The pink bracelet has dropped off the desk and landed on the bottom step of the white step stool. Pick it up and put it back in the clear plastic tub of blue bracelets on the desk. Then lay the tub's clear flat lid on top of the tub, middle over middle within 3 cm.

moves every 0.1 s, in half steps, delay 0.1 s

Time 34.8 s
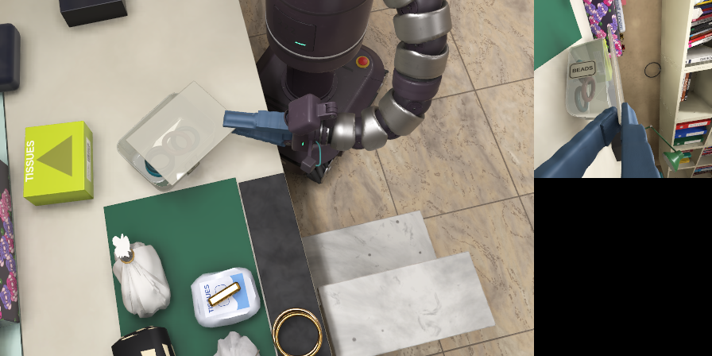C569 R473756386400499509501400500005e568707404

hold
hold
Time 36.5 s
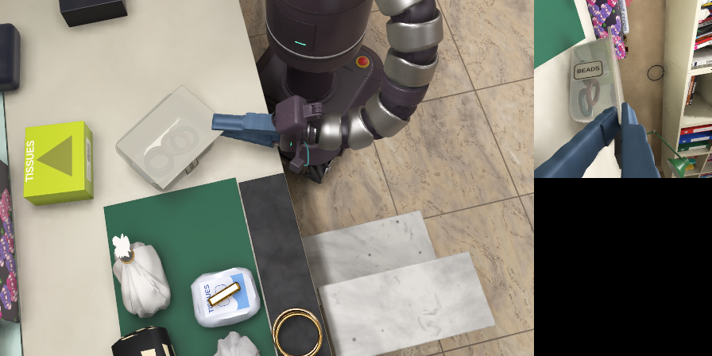C569 R466760387400499508501400500005e565710402

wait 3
R500496500
hold
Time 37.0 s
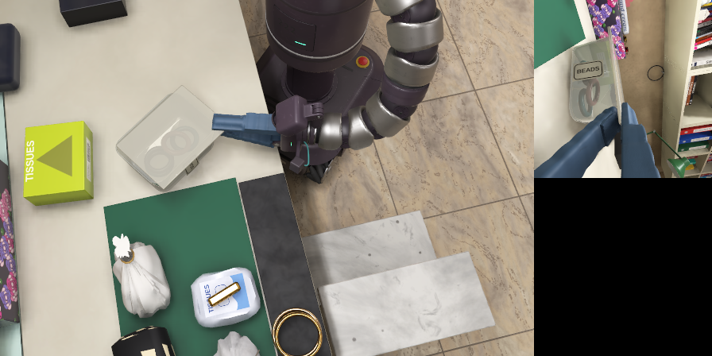C569 R467760387400499507501400500005e565710402

hold
hold
R499498502500500500510
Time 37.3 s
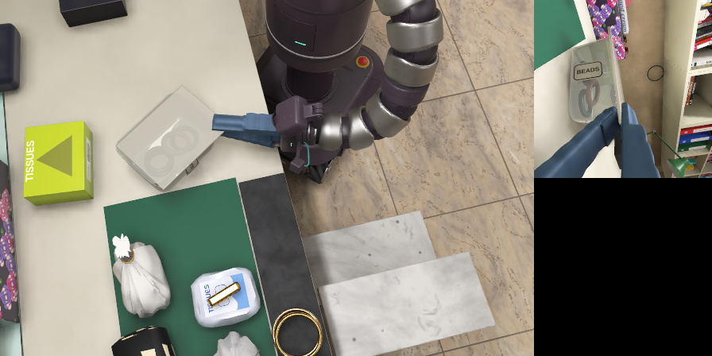C569 R467760386400499507501400500005e565710402

hold
hold
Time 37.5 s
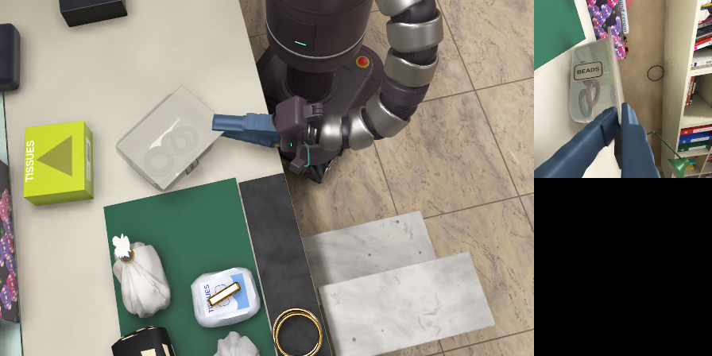C569 R467760386400499508501400500008e565710402

hold
R501494503500500500508
